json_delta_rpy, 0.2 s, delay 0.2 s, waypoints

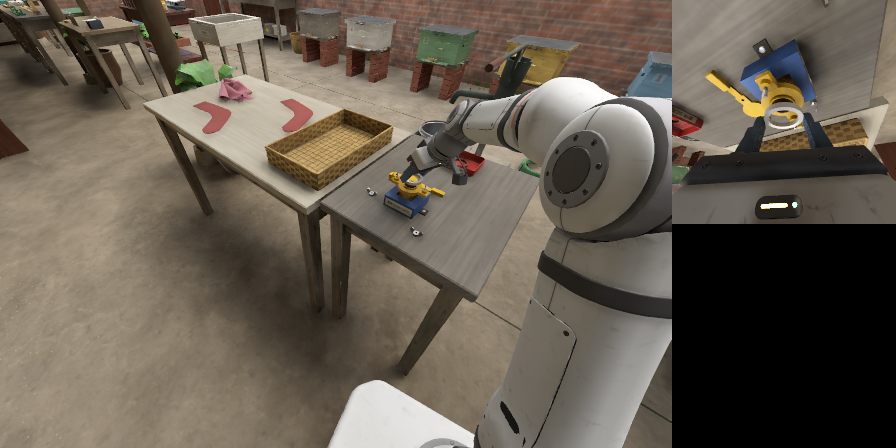R 629 292 111, 29 40 -87, -82 58 0, 55. Base. Camera -5 190 536, 61 34 -72, 49 -87 0

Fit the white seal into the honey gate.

{"arm": {"position": {"x": 2.4, "y": 2.3, "z": -12.3}, "rotation": {"roll": 0.0, "pitch": 0.1, "yaw": 0.9}, "grip": 0.40}, "base": {"forward": -0.2, "left": 0.0, "turn_left": 0.0}}
